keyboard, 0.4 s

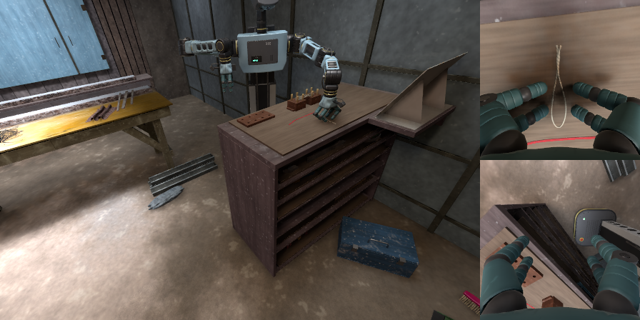R -99 375 1288, 0 100 0, 4 0 100, 89, tips 18 -53 131, 19 53 131, -19 53 131, -19 -53 131. L 403 516 1044, 0 100 1, -88 0 -47, 30, tips 19 23 110, 19 -23 110, -19 -23 110, -19 23 110. Base. Camera 1403, -5 57 82, 100 8 0

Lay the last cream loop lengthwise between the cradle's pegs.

L> f1 x14 thumb 0 -5 0 index 0 5 0 middle 0 5 0 ring 0 -5 0
